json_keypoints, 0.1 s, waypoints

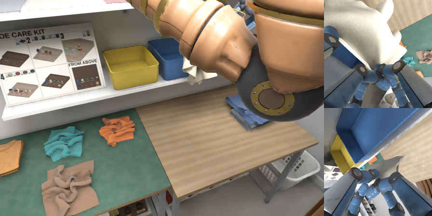R 636 -72 607, 39 40 -83, -90 -3 -44, 0, tips 0 -9 177, -21 0 142, -6 11 177, -47 0 179. L 630 86 603, 41 16 -90, -89 -15 -43, 5, tips 0 2 173, -21 0 142, 5 -22 180, -47 0 179. Base. Camera -108 506 920, 73 -27 -64, -34 -94 1
{"right": {"points": [588.8, -120.7, 705.9, 644.8, -71.9, 611.1, 626.5, -72.6, 602.1], "thumb": [0.0, -8.7, 177.2], "index": [-20.8, 0.0, 141.6], "middle": [-6.3, 11.3, 176.9], "ring": [-47.5, 0.1, 179.0]}, "left": {"points": [581.4, 66.5, 711.1, 619.4, 83.8, 597.9, 641.4, 87.5, 608.6], "thumb": [0.0, 2.0, 173.3], "index": [-20.6, 0.0, 142.0], "middle": [5.4, -22.4, 179.6], "ring": [-47.5, 0.1, 178.8]}, "base": [0.0, 0.0, 0.000]}

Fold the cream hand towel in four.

{"right": {"points": [575.3, -121.2, 692.2, 644.3, -72.3, 606.5, 627.8, -73.0, 595.1], "thumb": [0.0, 6.7, 166.9], "index": [-20.3, 0.0, 142.3], "middle": [0.3, -2.8, 169.2]}, "left": {"points": [567.8, 65.5, 696.2, 623.3, 83.0, 590.9, 639.7, 86.0, 601.9], "thumb": [0.0, -2.9, 170.2], "index": [-20.6, 0.0, 142.1], "middle": [0.4, -8.4, 172.4], "ring": [-48.3, 0.1, 178.9]}, "base": [0.6, 0.0, 0.000]}
